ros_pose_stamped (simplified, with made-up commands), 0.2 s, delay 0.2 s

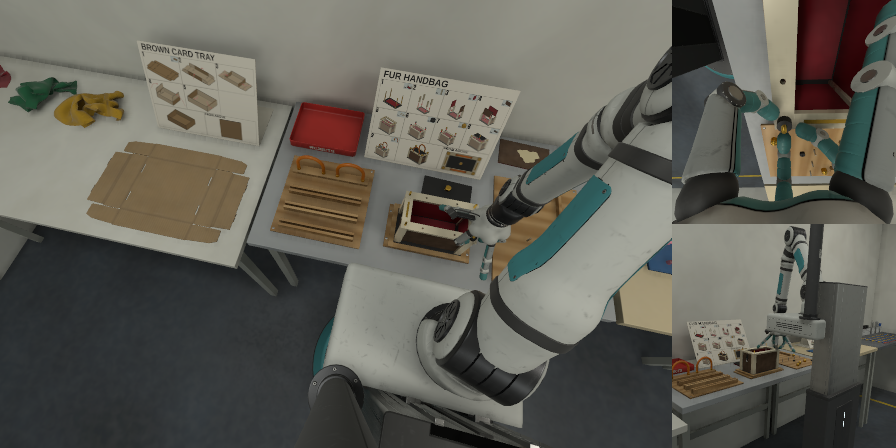R 382 -101 127, 0 0 -100, 58 -81 0, 28, tips 0 -22 132, 113 -36 129, 13 18 132, -13 18 132, -105 -34 136. Base. Camera -1 200 938, 38 9 -92, 24 -97 0
pose: {position: {x: 0.3819, y: -0.1009, z: 0.1274}, orientation: {x: -0.952, y: -0.305, z: 0.001, w: 0.002}}
gripper: {position: 0.0279}
thumb: {thumb_x: 0.0000, thumb_y: -0.0220, thumb_z: 0.1322}
index: {index_x: 0.1126, index_y: -0.0362, index_z: 0.1295}
middle: {middle_x: 0.0132, middle_y: 0.0179, middle_z: 0.1320}
ring: {ring_x: -0.0126, ring_y: 0.0176, ring_z: 0.1322}
little: {little_x: -0.1047, little_y: -0.0340, little_z: 0.1363}
base: {forward: 0.0000, left: 0.0000, turn_left: 0.000}

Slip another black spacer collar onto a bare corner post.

pose: {position: {x: 0.3815, y: -0.1015, z: 0.1343}, orientation: {x: -0.952, y: -0.305, z: 0.001, w: 0.002}}
gripper: {position: 0.0275}
index: {index_x: 0.1129, index_y: -0.0362, index_z: 0.1294}
middle: {middle_x: 0.0132, middle_y: 0.0181, middle_z: 0.1319}
ring: {ring_x: -0.0125, ring_y: 0.0178, ring_z: 0.1322}
little: {little_x: -0.1093, little_y: -0.0356, little_z: 0.1320}
